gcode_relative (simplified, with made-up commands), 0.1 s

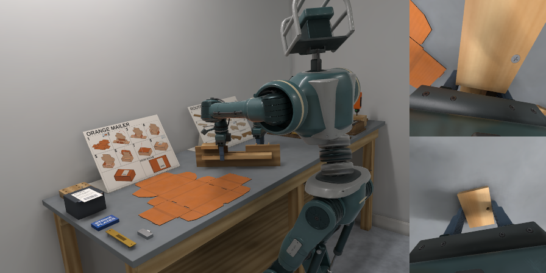R 555 -348 15, 0 -1 -100, -32 95 -1, 57. L 535 -15 62, 0 -1 -100, 56 -83 0, 58. Base. Camera -598 1180 590, 70 -67 -25, -70 -71 -8

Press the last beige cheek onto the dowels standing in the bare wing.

T1 G91 G1 X-0.1 Y0.0 Z11.5 A0.0 B0.0 C0.8 S47.3
T2 G91 G1 X0.0 Y0.0 Z0.0 A0.0 B0.0 C0.0 S17.9
